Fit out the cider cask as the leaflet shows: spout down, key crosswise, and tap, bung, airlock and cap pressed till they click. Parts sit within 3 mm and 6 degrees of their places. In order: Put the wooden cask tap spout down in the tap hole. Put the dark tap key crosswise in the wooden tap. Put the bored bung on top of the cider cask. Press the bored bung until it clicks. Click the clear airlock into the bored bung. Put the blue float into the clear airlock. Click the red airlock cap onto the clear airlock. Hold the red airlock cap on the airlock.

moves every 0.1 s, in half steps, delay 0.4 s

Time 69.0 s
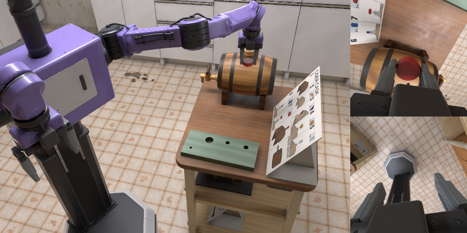C543 R423639369500600500432500427094e341596353 L566692545499600500401500517045e509623489

L519486578e489534604
L513496549e488530573
L508500521e493518535
L505500506
hold
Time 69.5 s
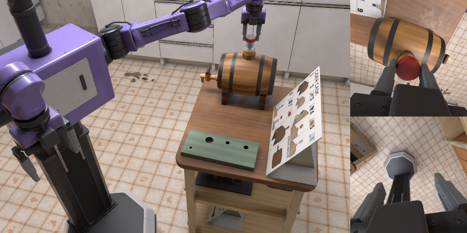C543 R423638369500600500432500427094e341596353 L572682570499600500401499517045e509627517

hold
hold
L497512502497500490500
L494522502496500481500
L493528500494500475500
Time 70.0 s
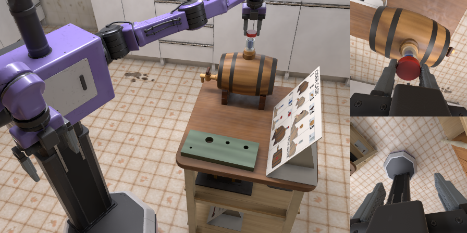C543 R423639369500600500432500427094e341596353 L573682575500600500401500517045e508629522

L493526497496500478500
L497520500
L500514500
L504510502
L504508499501500504500
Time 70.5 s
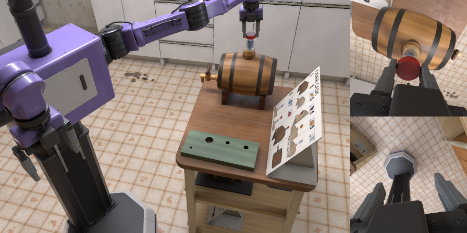C543 R423639369500600500432500427094e341596353 L573686575511599497402511517045e510626515

L504508499502500513500
L502508499504500522500
L500508500504500522500
L500508500503500518500
L500508500
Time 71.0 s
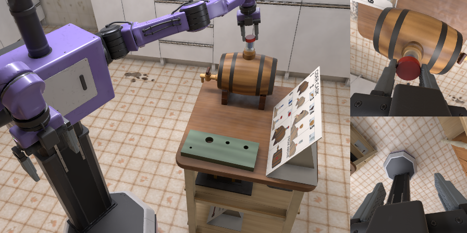C543 R423638369500600500432500427094e341596353 L573689575513599497402514517045e510627515

L500512500
L500516500
L500520500
hold
hold
